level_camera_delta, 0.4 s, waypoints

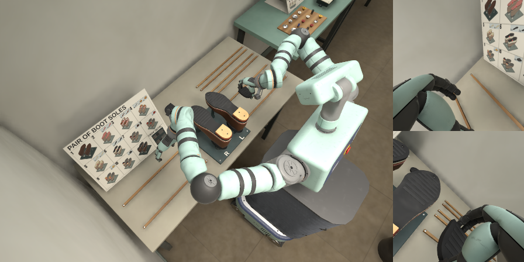R 228 942 714, 0 100 1, -65 -1 76, 57, tips 12 4 105, 18 73 105, 3 74 105. L -132 944 412, -2 100 2, 67 -1 74, 67, tips 13 0 105, 17 -79 105, 4 -79 106. Base. Camera 1158, 0 88 47, 100 1 0

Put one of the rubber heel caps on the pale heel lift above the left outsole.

R477485411499488500485t501512500i500492500m500497499 L500500500500500500499t501500500i500500500m500500500 B500500500
